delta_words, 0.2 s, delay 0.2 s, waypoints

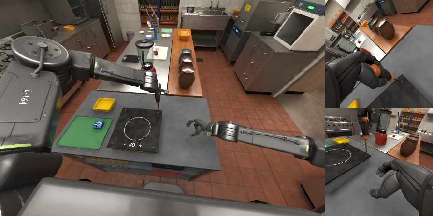R 152 548 275, -52 85 -8, -15 -1 99, 44, tips 12 11 104, 20 67 105, 5 68 105, -8 34 55, -18 33 50. L -27 463 456, -1 100 -1, -21 -1 -98, 26, tips 13 -18 104, 19 -57 105, 5 -57 105, -9 -36 47, -18 -35 43. Base. Head 6 51. Camera 721, 0 78 62, 100 0 0

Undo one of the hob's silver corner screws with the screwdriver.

R right 1 open 1t500500500i500500500m500500500r500500500l500500500 L left 2 up 1 cw 33 close 15t502480495i499511497m500509497r501501500l501501501 B500500500
